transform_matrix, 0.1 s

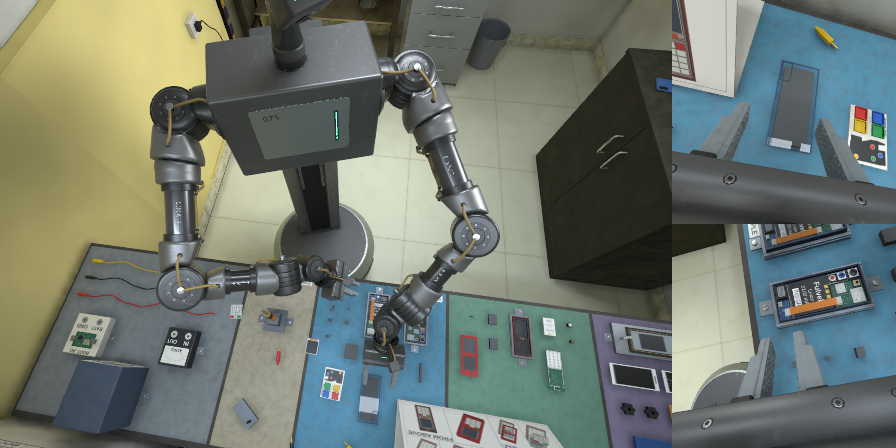R 421 72 90, 20 60 -78, 95 -31 0, 20. L 687 90 67, 68 -23 -69, -31 -95 1, 67. Base. Camera 644 2 1113, -40 5 -91, 17 98 -3
right matrix: 0.242 0.949 0.200 0.421 0.740 -0.314 0.595 0.072 0.628 0.004 -0.778 0.090; gripper: 0.020
left matrix: 0.660 -0.310 0.684 0.687 -0.211 -0.951 -0.227 0.090 0.721 0.005 -0.693 0.067; gripper: 0.067
base: 0.000 0.000 0.000

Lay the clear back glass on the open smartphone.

right matrix: 0.243 0.949 0.198 0.403 0.732 -0.314 0.605 0.025 0.636 -0.002 -0.771 0.094
left matrix: 0.660 -0.310 0.685 0.686 -0.211 -0.951 -0.227 0.076 0.721 0.005 -0.693 0.058
